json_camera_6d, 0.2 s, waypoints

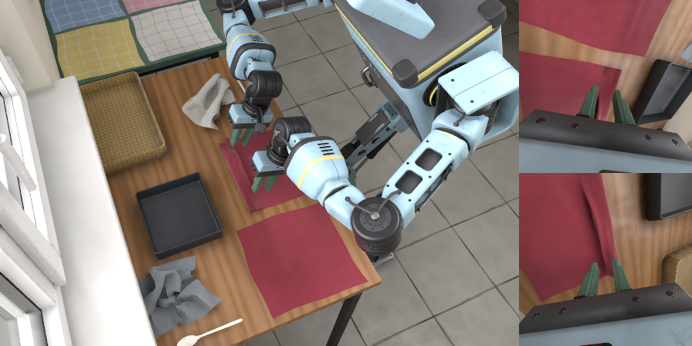R -57 -90 1384, -33 64 69, -87 8 -49, 24. L 6 36 1300, -33 64 69, -86 9 -50, 27. Base. Camera 1148, 0 -56 -83
{"right": {"position": [-0.057, -0.090, 1.384], "rotation": [0.375, 0.763, -0.527, -0.865, 0.084, -0.495], "gripper": 0.024}, "left": {"position": [0.006, 0.036, 1.300], "rotation": [0.387, 0.762, -0.519, -0.860, 0.095, -0.502], "gripper": 0.027}, "base": [0.000, 0.000, 0.000]}

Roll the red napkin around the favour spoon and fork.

{"right": {"position": [-0.076, -0.090, 1.386], "rotation": [0.374, 0.761, -0.530, -0.906, 0.177, -0.386], "gripper": 0.021}, "left": {"position": [-0.006, 0.048, 1.294], "rotation": [0.387, 0.759, -0.524, -0.900, 0.188, -0.393], "gripper": 0.021}, "base": [0.000, 0.000, 0.000]}
